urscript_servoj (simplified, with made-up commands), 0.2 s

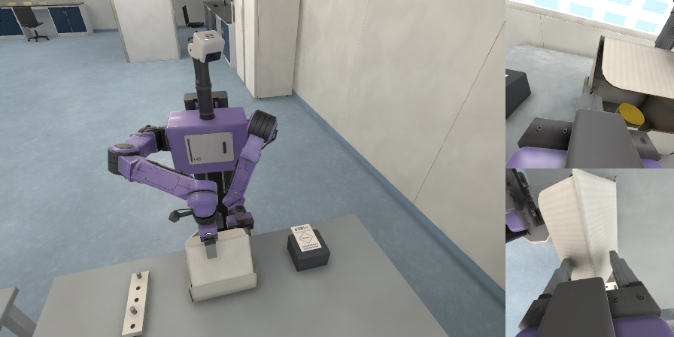R joints 109 10 78 66 -33 -110 -7, 566 -19 183, -1 0 -100, 99 10 -1, 73. L joints 128 -9 28 124 -2 106 -50, 532 99 104, 99 11 -12, 11 -99 1, 2. Torso joints 676. Base. Camera 1100 36 867, -79 12 -60, 15 99 0
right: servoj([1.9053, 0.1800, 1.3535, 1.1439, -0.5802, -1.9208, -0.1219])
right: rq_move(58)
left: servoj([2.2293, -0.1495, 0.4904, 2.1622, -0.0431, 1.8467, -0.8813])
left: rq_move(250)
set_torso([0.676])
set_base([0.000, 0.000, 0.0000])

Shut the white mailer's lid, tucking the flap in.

right: servoj([1.8287, 0.0397, 1.3214, 0.8491, -0.3943, -2.1032, -0.1684])
right: rq_move(123)
left: servoj([2.2314, -0.1427, 0.4966, 2.1615, -0.0333, 1.8399, -0.8882])
left: rq_move(254)
set_base([0.000, 0.000, 0.0001])
